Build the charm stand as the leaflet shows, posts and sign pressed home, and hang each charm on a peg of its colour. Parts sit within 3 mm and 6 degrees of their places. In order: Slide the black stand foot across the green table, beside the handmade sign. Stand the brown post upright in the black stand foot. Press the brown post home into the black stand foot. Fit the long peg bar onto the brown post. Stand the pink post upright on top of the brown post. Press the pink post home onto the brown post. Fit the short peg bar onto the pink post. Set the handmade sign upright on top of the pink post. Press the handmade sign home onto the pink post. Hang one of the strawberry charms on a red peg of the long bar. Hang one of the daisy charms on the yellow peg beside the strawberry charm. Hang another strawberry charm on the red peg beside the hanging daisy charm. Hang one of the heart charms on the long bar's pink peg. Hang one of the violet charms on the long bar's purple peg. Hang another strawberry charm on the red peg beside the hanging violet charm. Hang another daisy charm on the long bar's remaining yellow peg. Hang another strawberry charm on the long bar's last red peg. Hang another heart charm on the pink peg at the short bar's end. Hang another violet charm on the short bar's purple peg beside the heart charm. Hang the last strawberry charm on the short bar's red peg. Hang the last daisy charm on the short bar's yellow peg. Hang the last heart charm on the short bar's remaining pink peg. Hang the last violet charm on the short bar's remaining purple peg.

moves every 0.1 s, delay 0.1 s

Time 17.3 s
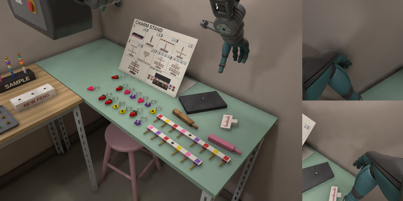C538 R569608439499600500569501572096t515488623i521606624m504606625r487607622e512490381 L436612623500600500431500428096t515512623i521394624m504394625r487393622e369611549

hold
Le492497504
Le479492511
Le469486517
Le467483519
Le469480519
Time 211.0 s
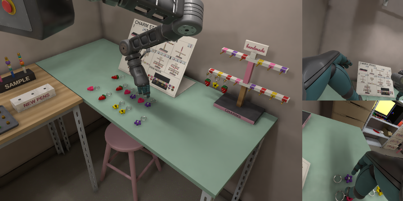C538 R488666476508599508530505405023t515521624i515574626m506544574r490540566e527568447 L361599525583552479456538418096t515512623i521394624m504394625r487393622e308588427

R485500502494500507500
R493500501
R499501500499500501500
hold
hold
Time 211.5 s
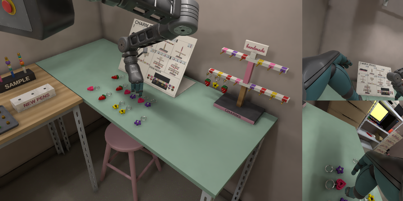C538 R482666476500600500529500404023t515521624i515574626m506544574r490540566e525569450 L361599525583552479456538418096t515512623i521394624m504394625r487393622e308588427

R502508501
R504516502500499500500
R505522502
R505522502500499500500
R504519501
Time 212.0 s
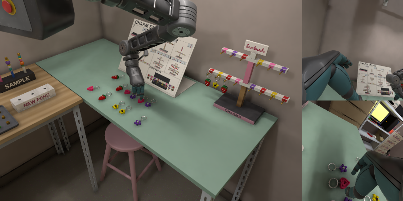C538 R484672477500600500530500405023t515521624i515574626m506544574r490540566e523572452 L361599525583552479456538418096t515512623i521394624m504394625r487393622e308588427

R502515501
hold
R500503500
R500501500
Rt500510501i500494500
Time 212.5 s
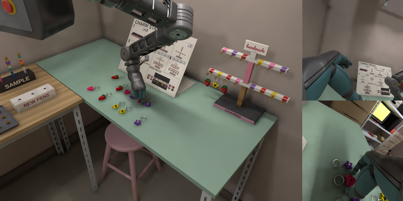C538 R485677477500600500531500405023t515521624i515574626m506544574r490540566e522574452 L361599525583552479456538418096t515512623i521394624m504394625r487393622e308588427

hold
Rt500504500i500493499
Rt500503499i500492499
Rt501505498i501493498
Rt501512497i502489497m500500497r500500497
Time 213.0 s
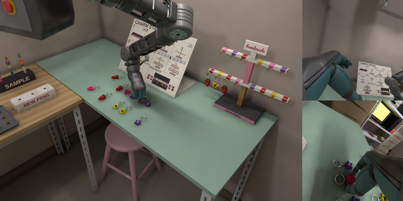C538 R485677477500600500531500405014t515528624i515570626m506544574r490540566e522574452 L361599525583552479456538418096t515512623i521394624m504394625r487393622e308588427

Rt501516496i502484496
Rm500500497r500500497
Rm500500497r500500497
Rm500500497
Rm500500497r500500497
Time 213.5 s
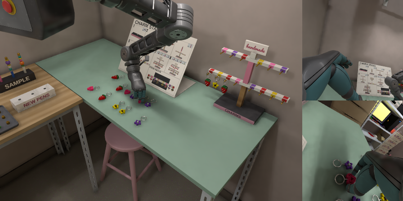C538 R485677477500600500531500405012t515529624i515569625m506544569r490540561e522574452 L361599525583552479456538418096t515512623i521394624m504394625r487393622e308588427

hold
Rm500500497r500501497
R499499500
R500491499501500499500m500500497r500501498
R504481498502500498500
R513474496506500495500m500501498r500501498
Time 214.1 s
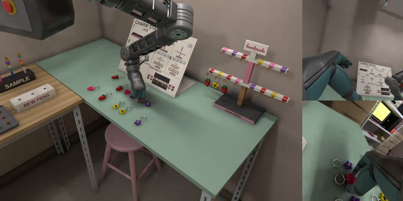C538 R485675477501600501531500405012t515529624i514569625m506544564r490542557e523572451 L361599525583552479456538418096t515512623i521394624m504394625r487393622e308588427

R522474494510501491500
R529478491513501489500
R532481490514501488500
R535485489515501487500
R536489489515501486500
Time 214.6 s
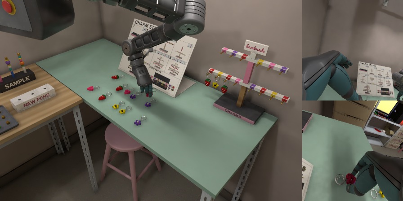C538 R498664474517597520531514406013t515529624i514569625m506545563r490543556e531562437 L361599525583552479456538418096t515512623i521394624m504394625r487393622e308588427

R538493489514501486500
R539496489514500487500
R540498488514500487500
R541500487514500486500
R542502487514501486500e501491480
